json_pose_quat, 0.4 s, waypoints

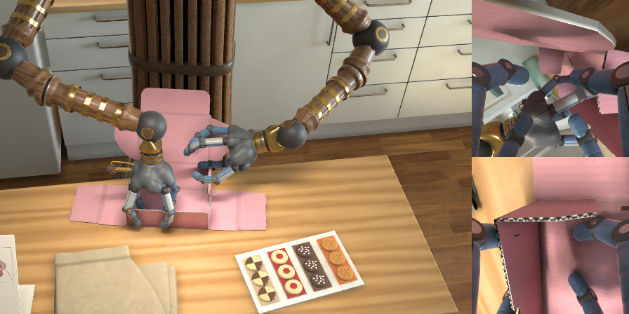R 620 -3 879, 24 1 -97, -70 69 -17, 83, tips 0 -52 179, 51 1 178, -1 51 178, -52 0 179. L 490 108 981, 3 -92 -40, -35 36 -86, 75, tips 0 46 178, 49 0 179, 0 -48 179, -49 0 179. Base. Camera 1837 226 2365, -70 0 -71, -5 100 5
{"right": {"position": [0.620, -0.003, 0.879], "rotation": [0.110, -0.392, 0.912, -0.044], "gripper": 0.083, "thumb": [0.000, -0.052, 0.179], "index": [0.051, 0.001, 0.178], "middle": [-0.001, 0.051, 0.178], "ring": [-0.052, 0.000, 0.179]}, "left": {"position": [0.490, 0.108, 0.981], "rotation": [0.086, 0.158, -0.821, 0.542], "gripper": 0.075, "thumb": [0.000, 0.046, 0.178], "index": [0.049, 0.000, 0.179], "middle": [0.000, -0.048, 0.179], "ring": [-0.049, 0.000, 0.179]}, "base": [0.000, 0.000, 0.000]}

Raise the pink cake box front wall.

{"right": {"position": [0.619, -0.004, 0.867], "rotation": [0.122, -0.391, 0.911, -0.047], "gripper": 0.095, "thumb": [0.000, -0.050, 0.179], "index": [0.062, 0.005, 0.182], "middle": [0.008, 0.064, 0.181]}, "left": {"position": [0.538, 0.114, 0.974], "rotation": [0.158, 0.251, -0.772, 0.562], "gripper": 0.080, "thumb": [0.000, 0.051, 0.179], "middle": [0.000, -0.049, 0.179]}, "base": [0.000, 0.000, -0.001]}
